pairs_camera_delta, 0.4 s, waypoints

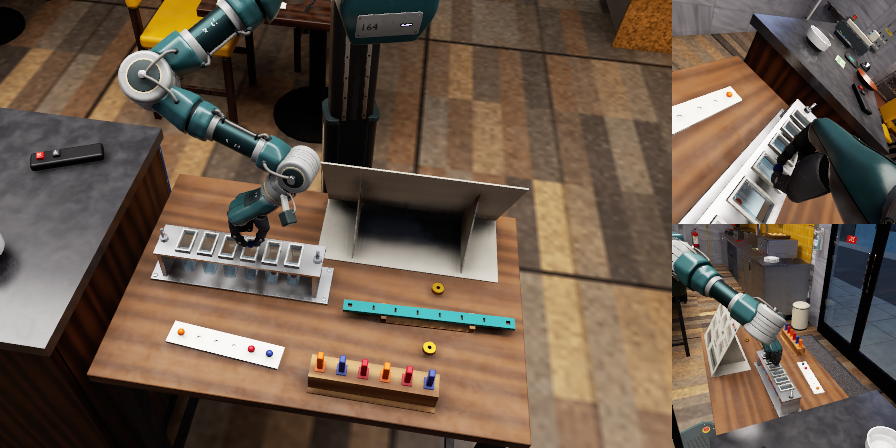R -181 37 1254, -4 66 75, -100 0 -5, 2, tips 15 34 124, 16 58 125, 7 44 66, -10 42 59, -22 41 53. Base. Camera 1099, 4 -66 -75

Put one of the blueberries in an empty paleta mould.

position x=-1 y=+6 z=+8 grip=-2 thumb thumb_x=+1 thumb_y=+6 thumb_z=-2 index index_x=+1 index_y=-6 index_z=-2 middle middle_x=+0 middle_y=+0 middle_z=+0 ring ring_x=+0 ring_y=+0 ring_z=+0 little little_x=+1 little_y=-1 little_z=+0 | base forward=+0 left=+0 turn_left=+0.0
